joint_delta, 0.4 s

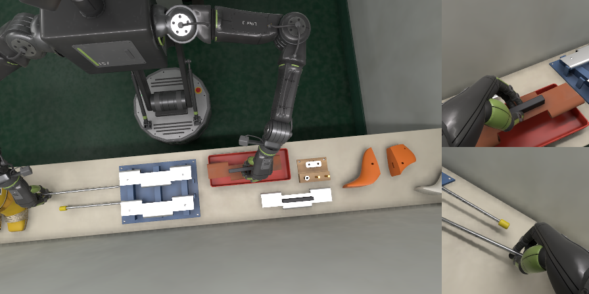R joints 26 66 -28 99 -115 55 -156, 503 -375 894, -1 18 -98, 100 1 0, 0, tips 8 45 121, 18 46 122, 7 44 66, -10 42 60, -22 40 55. L joints 55 85 -63 102 95 -42 20, 475 383 957, 0 -38 -93, -100 -1 0, 8, tips 15 -33 124, 23 -57 125, 5 -56 125, -10 -43 56, -22 -42 51. Torso joints 430. Base. Camera 470 295 1861, -9 1 -100, 9 100 0

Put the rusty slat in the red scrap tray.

R499501501500502499499500t509498502i499506502m500500501r500500500l501500499 L482516498468553513427492t502474490i498513494m501513492r500501500l500500500
